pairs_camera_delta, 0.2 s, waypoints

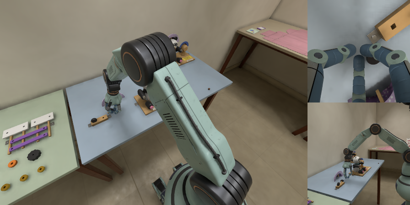R -246 52 752, -19 71 68, -82 -49 29, 8, tips 0 -13 146, 10 5 146, -9 6 146. Base. Head -31 52. Camera 675, 0 -62 -79

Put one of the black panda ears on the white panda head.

position x=-5 y=-16 z=+14 rotation rx=-12.9 ry=-27.3 rz=+7.3 grip=+42 thumb thumb_x=+0 thumb_y=-20 thumb_z=+0 index index_x=+18 index_y=+10 index_z=+0 middle middle_x=-18 middle_y=+11 middle_z=+0 | base forward=+0 left=+1 turn_left=+0.0 | head pan=+0.1 tilt=+0.0
